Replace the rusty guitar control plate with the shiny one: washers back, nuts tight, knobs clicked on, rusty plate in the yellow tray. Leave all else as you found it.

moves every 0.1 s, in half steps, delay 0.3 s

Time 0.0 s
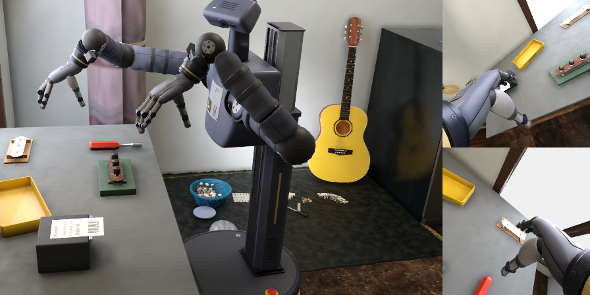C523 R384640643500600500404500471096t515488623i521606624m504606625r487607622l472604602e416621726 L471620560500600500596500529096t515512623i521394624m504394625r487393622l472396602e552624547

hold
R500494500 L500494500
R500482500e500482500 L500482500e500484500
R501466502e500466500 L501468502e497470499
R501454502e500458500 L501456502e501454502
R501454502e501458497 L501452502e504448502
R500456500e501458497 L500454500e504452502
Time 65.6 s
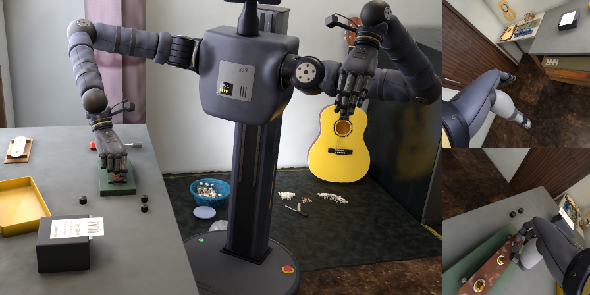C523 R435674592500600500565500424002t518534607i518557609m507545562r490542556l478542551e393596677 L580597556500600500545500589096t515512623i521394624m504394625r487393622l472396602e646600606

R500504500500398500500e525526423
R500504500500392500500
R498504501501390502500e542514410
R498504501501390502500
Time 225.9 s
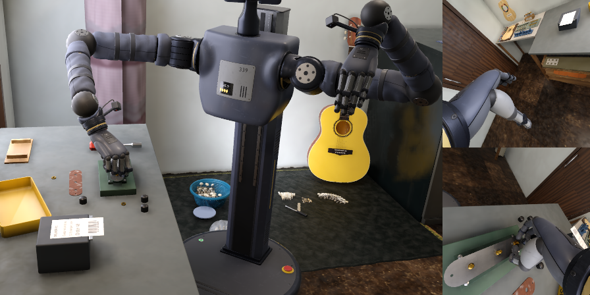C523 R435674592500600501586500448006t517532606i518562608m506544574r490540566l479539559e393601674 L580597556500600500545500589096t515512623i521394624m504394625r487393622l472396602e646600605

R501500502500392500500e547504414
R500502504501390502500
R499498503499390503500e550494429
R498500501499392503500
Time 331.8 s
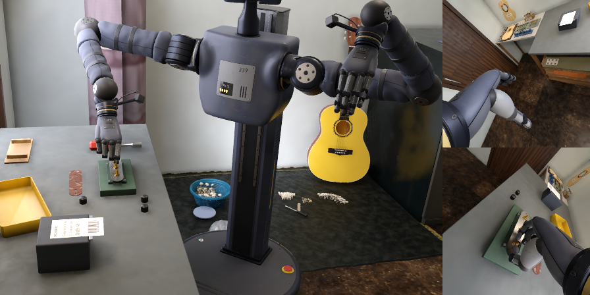C523 R429674615500600500531500405006t518532607i518562608m506544574r490540565l479538559e391596706 L580597556500600500545500589096t515512623i521394624m504394625r487393622l472396602e646600605

R503500501500426500500
R504500500500414500500
R503500501499402498500e501502419
R503500501499394498500
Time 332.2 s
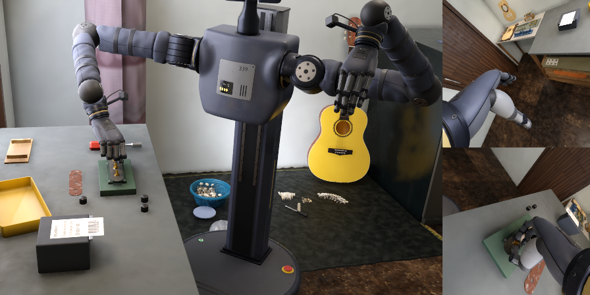C523 R429674615500600501570501429006t518532607i518562608m506544574r490540566l479539560e390600702 L580597556500600500545500589096t515512623i521394624m504394625r487393622l472396602e646601605

R503498501500392500500
R501500502500392500500e518500404
R501500502500392500500
R499500503499392503500e528488414
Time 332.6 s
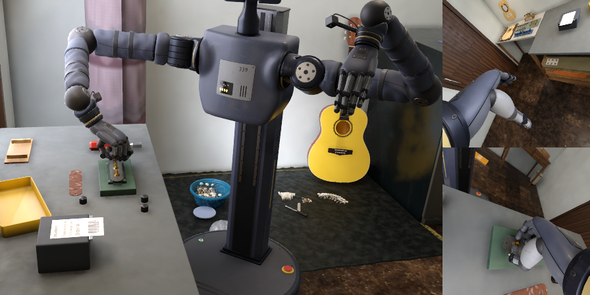C523 R429674615500600500600500493006t518532607i518562608m506544574r490540566l479539560e391601686 L580597556500600500545500589096t515512623i521394624m504394625r487393622l472396602e646601605

R499500503499390503500
R498500501499390503500
R498500501501392502500e527488445
R497500502501392502500
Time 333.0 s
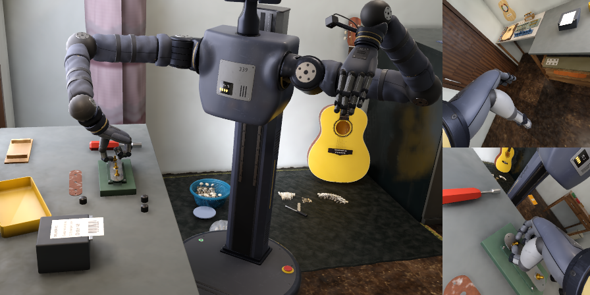C523 R430674616500600500565500576006t518532607i518562608m506544574r490540566l479539560e397600663 L580597555500600500545500589096t515512623i521394624m504394625r487393622l472396602e646600606

R498500501498392501500e518478472
R498500501498422501500
R498500501501466502500
hold
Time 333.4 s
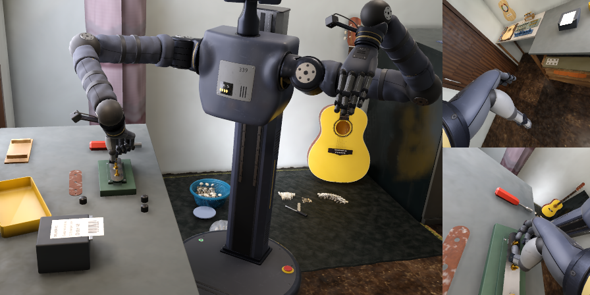C523 R430674616500600500487500599006t518532607i518562608m506544574r490540566l479539560e402597654 L580597555500600500545500589096t515512623i521394624m504394625r487393622l472396602e646600605

hold
R500500500500502500500t500501500i500499500
R501500502500504500500t500505500i500495500
R501500502500508500500
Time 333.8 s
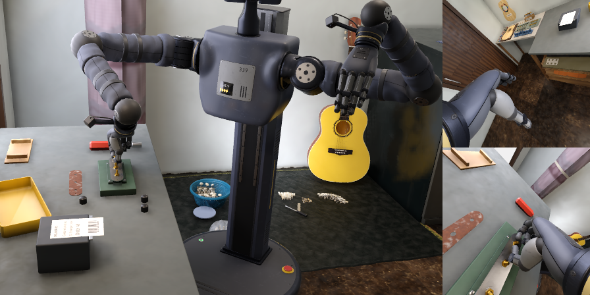C523 R429674616500600500462500592006t518532607i518562608m506544574r490540566l479539560e402596653 L580597556500600500545500589096t515512623i521394624m504394625r487393622l472396602e646600605

R500500500500512500500i500495500
R500500500500514500500t500498500i501495500
R498500501500520500500t500499499i500498499
R500500500499528498500t501502497i501496497m500500498r500500498l500500498
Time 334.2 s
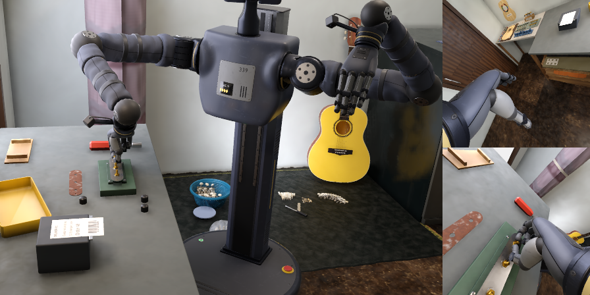C523 R430674616500600500465500594002t518534607i518559608m506544574r490540566l479539560e402597653 L580597556500600500545500589096t515512623i521394624m504394625r487393622l472396602e646600605

R502502499499544498500i500498497m501500497r500500497
R502502499500562500500t500505498i500496498l501500497e491506515
R500500500500584500500i501495498m500500497r500500497
R499500498500600500500i501494498m500500497r500500497l501501498e477512543
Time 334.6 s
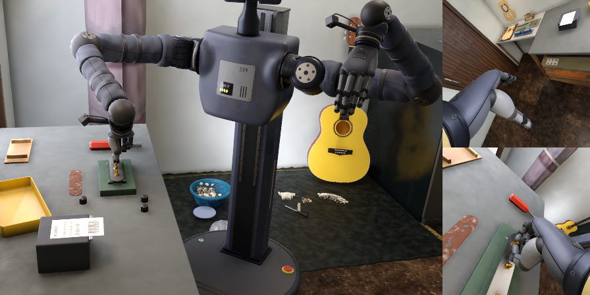C523 R429674616500600500480500598002t518533606i519556608m506544574r490540566l479539559e401598654 L580597556500600500545500589096t515512623i521394624m504394625r487393622l472396602e646600605

R499502498500606500500t500506498i501493497m500500497l500500498
R499502498500608500500t501506497m500500497r500500497l500500498e473504566
R499502498500608500500
R498502501500608500500m500500497r500500497l500501498
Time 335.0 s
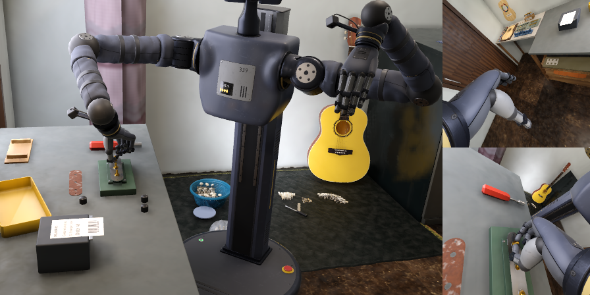C523 R430674616500600500550500587001t517534606i519557608m506544569r490540562l479540556e397601663 L580597555500600500545500589096t515512623i521394624m504394625r487393622l472396602e646601605

R498502501497608499500e478500597
R498502501498608501500m500500497r499501498l500501498
R498502501500608500500
R497502502499604498500e496498592
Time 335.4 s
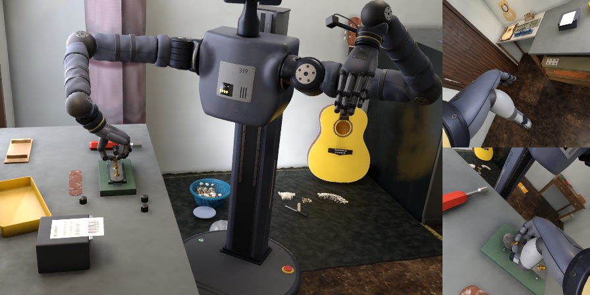C523 R430674615500600501598500522001t517534606i518557608m506544566r491540559l479540553e391601681 L580597555500600500545500589096t515512623i521394624m504394625r487393622l472396602e646600606

R498502504498590501500m500501499r500501499l500501499
R499502503498578501500
R500502504498570501500
R500502504500566500500r500501499
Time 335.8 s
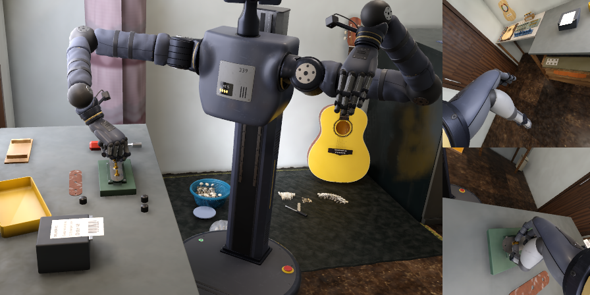C523 R429674615500600501583500445001t517534606i518557608m506544564r490541557l478541552e390601699 L580597556500600500545500589096t515512623i521394624m504394625r487393622l472396602e646600605

R502502503500564500500e503516527
R502502503500562500500e500528523
R502502503501564502500
R502502503499570503500e497520495
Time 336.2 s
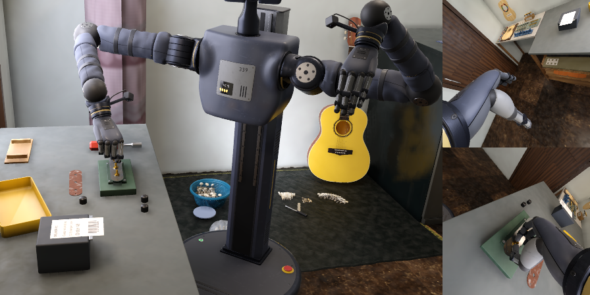C523 R429674615500600501548501412002t517534606i518557608m506545563r490542557l478542551e391600706 L580597555500600500545500589096t515512623i521394624m504394625r487393622l472396602e646600605

R502502503499574503500
R502502503498580501500
R504502502501590502500
R504502502501598502500
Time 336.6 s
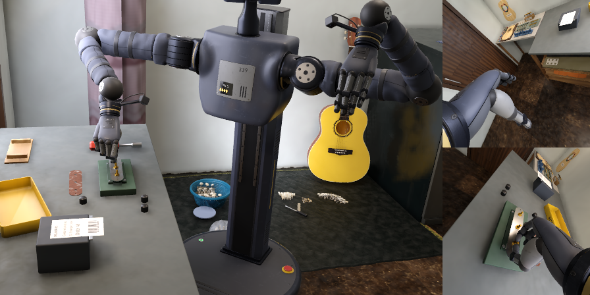C523 R428674615501600501492501400002t517534606i518557608m506545563r490542556l478542551e391606707 L580597555500600500545500589096t515512623i521394624m504394625r487393622l472396602e646600606

R504502502501604502500e504510379
R504502502501606502500
R503502501501608502500e525512378
R504502500501608502500e530492387
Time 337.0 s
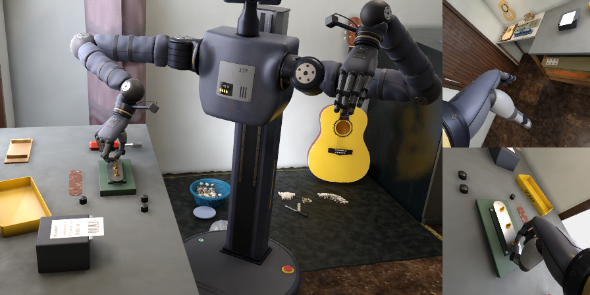C523 R428674616501600500429501430002t517534606i518557608m506545563r490542556l478542551e390608687 L580597556500600500545500589096t515512623i521394624m504394625r487393622l472396602e646600605

R504502500501608502500e534466400 Le500500500
R504500500501586502500e531456426
R502500499504544502500
hold
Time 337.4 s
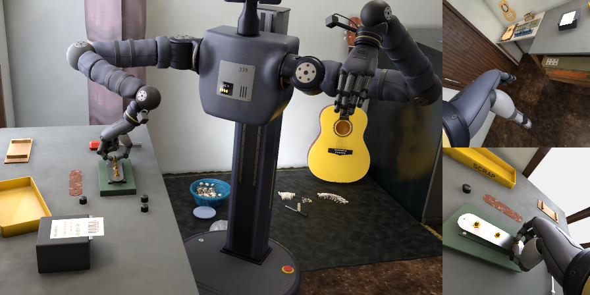C523 R429674616501600499400501505002t517534606i518557608m506545563r490542556l478542551e396606664 L580597556500600500545500589096t515512623i521394624m504394625r487393622l472396602e646600605

R502500499500500500500
hold
hold
R502502499500492500500t500503499i501496498e502494499
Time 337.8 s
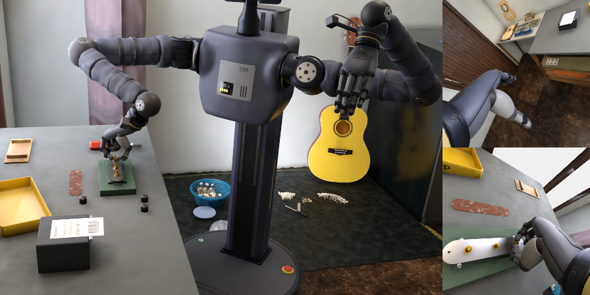C523 R429674616500600500406500535002t517534606i518557608m506545563r490542556l478542551e398603659 L580597556500600500545500589096t515512623i521394624m504394625r487393622l472396602e646600605

R501502497500480500500t500501500i500499500e499478503
R501502497500446500500t500498500i500501500e495468518
R499502498500410500500t500497500i500503500
R499500498500394500500t500496500i500504500
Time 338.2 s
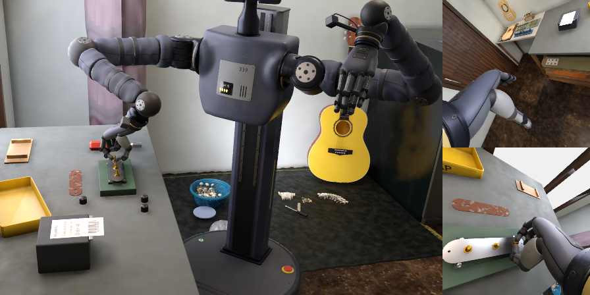C523 R429674616500600500405500531002t518534606i518557608m506545563r490542556l478542551e398601660 L580597556500600500545500589096t515512623i521394624m504394625r487393622l472396602e646600605

R500500500500392500500t500499500
R500500500500392500500i499503499m500499502r500499502l500499501
R499498498498392501500m500499506r500499504e482502625
R499498498498396501500m500498507l501498505
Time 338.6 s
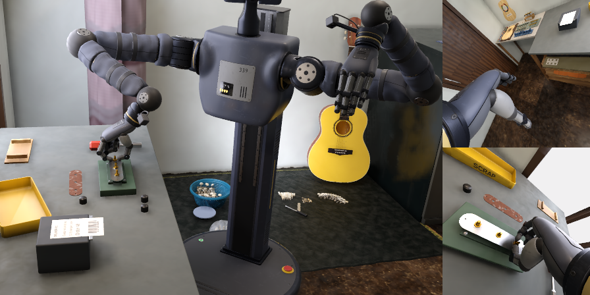C523 R429674616501600500406501465007t517531606i518560609m506545563r490542556l478542551e393598675 L580597555500600500545500589096t515512623i521394624m504394625r487393622l472396602e646600606

R500498500500402500500m500499507r500499507l500499504
R500500500499414498500i500499500m500500505r500499505l500499503e505502575
R499500498499428498500i500499500m500501504r500499505l500500502
R499500498499434498500m500500502
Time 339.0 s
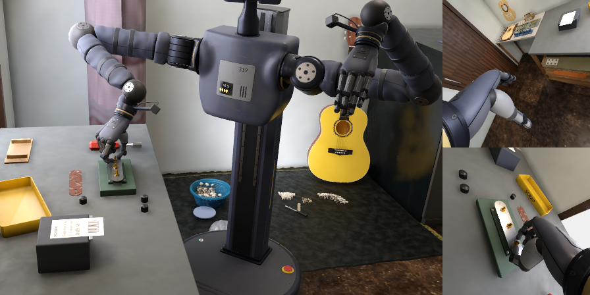C523 R429674615500600501452501412006t517532606i518563608m506543568r490541559l478540553e390598694 L580597556500600500545500589096t515512623i521394624m504394625r487393622l472396602e646600605

R499500498499436498500m500500502l501500502
R499498498500440500500
R499500498498444501500l500500502e499502494
R500500500500444500500e497520495
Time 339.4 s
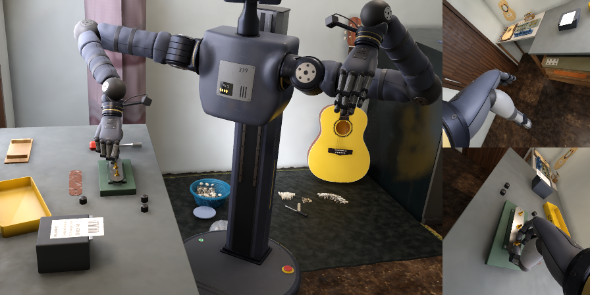C523 R429675615500600501509501400006t517532606i518562608m507543573r490540565l478540557e391598706 L580597556500600500545500589096t515512623i521394624m504394625r487393622l472396602e646600606

R501502502500440500500
R503500501500432500500
R502498499500426500500
R503500501499416498500
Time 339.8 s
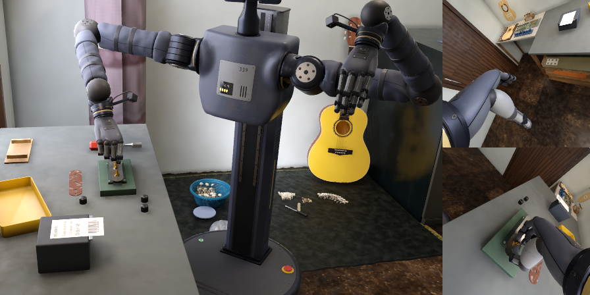C523 R429675615499600501555501417006t517532606i518562608m507543574r490540566l478539559e391599704 L580597556500600500545500589096t515512623i521394624m504394625r487393622l472396602e646600606

R503500501499402498500
R503500501500394500500
R503500501500392500500e511502401
R503500501500392500500
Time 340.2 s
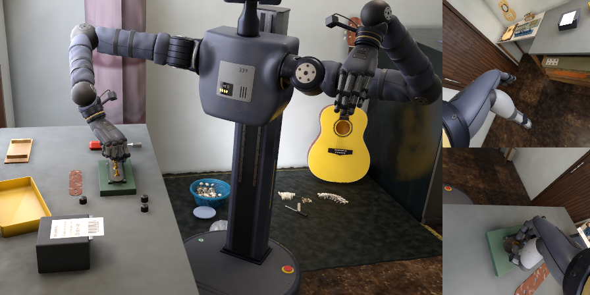C523 R429674615500600500589500455006t517532606i518562608m507543574r490540566l478540559e390601696 L580597556500600500545500589096t515512623i521394624m504394625r487393622l472396602e646600606

R501500502501392502500e524494407
R499502503501390502500
R499500503501390502500e529490425
R498500504499392503500
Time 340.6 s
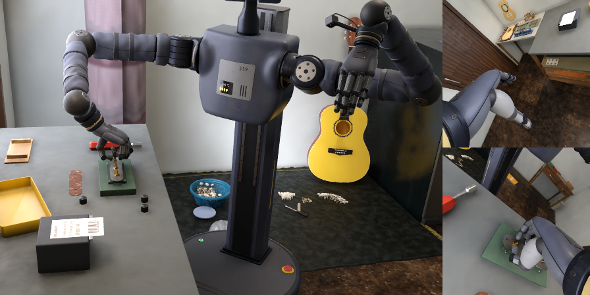C523 R430674615501600500590500543006t517532606i518562608m507543574r490540566l478540559e394601671 L580597555500600500545500589096t515512623i521394624m504394625r487393622l472396602e646601605

R497500502499392503500e526484448
R498500501501392502500
R498500501500394500500e518480472
R498500501500422500500
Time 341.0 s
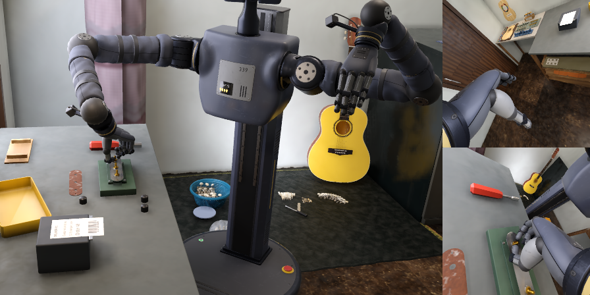C523 R430674616500600500528500596006t517532606i518562608m507543574r490540566l478540559e400599657 L580597555500600500545500589096t515512623i521394624m504394625r487393622l472396602e646600605

R498500501501466502500
R500500500498492501500
R500500500
hold
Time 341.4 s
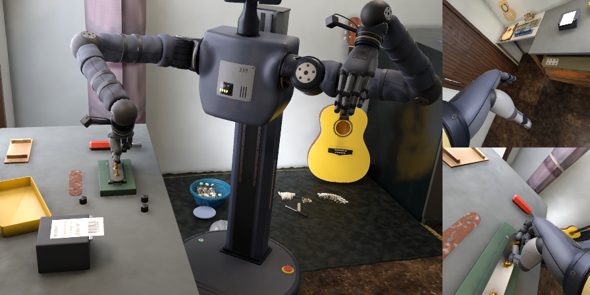C523 R429674616500600500463500593006t517532606i518562608m507543574r490540566l478540559e402597653 L580597556500600500545500589096t515512623i521394624m504394625r487393622l472396602e646600606

R500500500500504500500t500505500i501495500
R500500500500508500500
R500500500500510500500
R498500501500512500500t500498500i500495500
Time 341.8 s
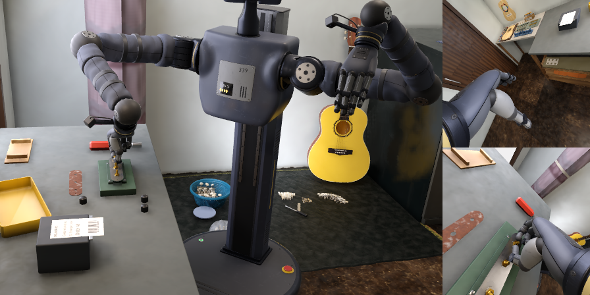C523 R429674616500600500462500592006t517532606i518562608m507543574r490540566l478540559e402597653 L580597556500600500545500589096t515512623i521394624m504394625r487393622l472396602e646600606

R498500501500516500500t501499499i500498499m500500499
R500500500500524500500t501502498i500497498m500500498r500501498l501500499
R502502499500538500500t501505497i501495496m500500497r500500497l501500497
R502502499500554500500m500500497
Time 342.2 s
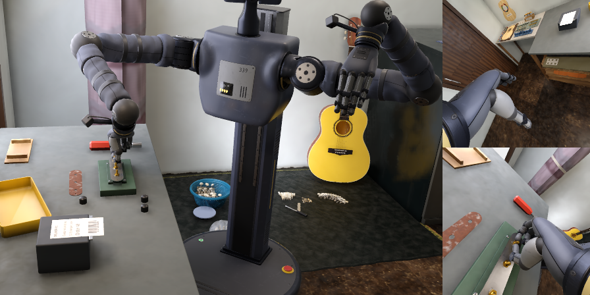C523 R429674616500600500470500596001t517534607i518557608m507543574r490540566l478540559e402597654 L580597555500600500545500589096t515512623i521394624m504394625r487393622l472396602e646600606

R502500499500574500500t500506498i501494497m500500497r500500497e488508519
R502500499500594500500m500500497r500500497l501500498
R502502499499606498500m500500497l501501498e476508548
R502502499499608498500m500500497r500500497l500500498
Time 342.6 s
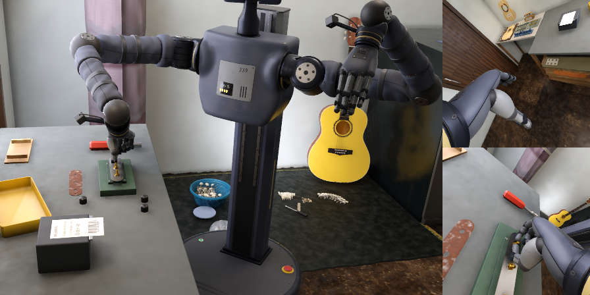C523 R430674616499600500505500600001t518534606i518557607m507543571r490540563l479540557e400599656 L580597555500600500545500589096t515512623i521394624m504394625r487393622l472396602e646600605

R500502500500608500500m500500497l500500498
R500502500500608500500e473504585
R500502500500608500500m500500497r500501498l500501498
R500502500500606500500e483498593
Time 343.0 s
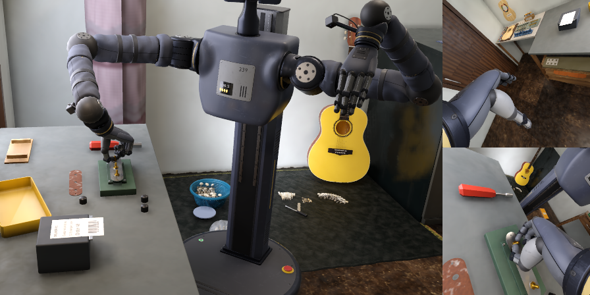C523 R430674616500600500568500573001t518534606i518557608m507543568r490540560l479540554e396601665 L580597556500600500545500589096t515512623i521394624m504394625r487393622l472396602e646600605

R498502501500606500500
R498502501500608500500m500501498r499501498l500501499
R498502501498598501500e499494581
R498502501498582501500
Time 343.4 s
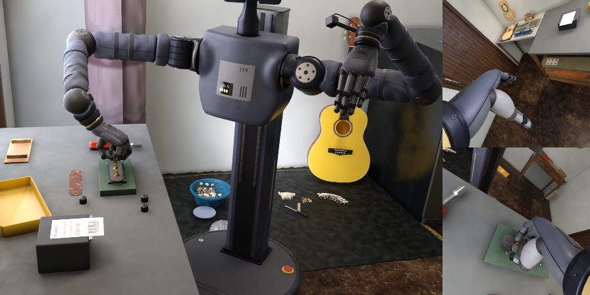C523 R429674615499600501599501489001t517534606i518557608m507543564r491541558l479541552e390601689 L580597556500600500545500589096t515512623i521394624m504394625r487393622l472396602e646600606

R498502501498572501500m500501500r500502499
R499502503500568500500
R501502502500564500500e503516531
R501502502500562500500
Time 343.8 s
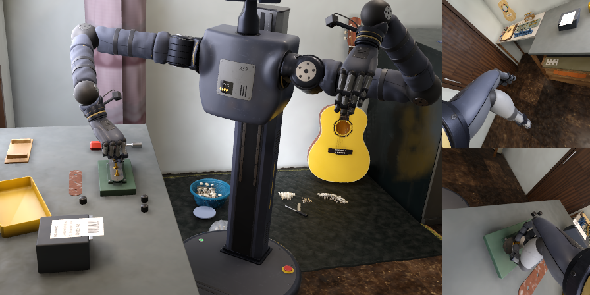C523 R429674615500600501568501427002t517534606i518557608m507544563r490542556l478542551e391600704 L580597556500600500545500589096t515512623i521394624m504394625r487393622l472396602e646601605

R501502502500564500500e500526514
R501502502501568502500 Le498504497
R499502503501574502500e497516483 Le499508494
R501502502499578503500
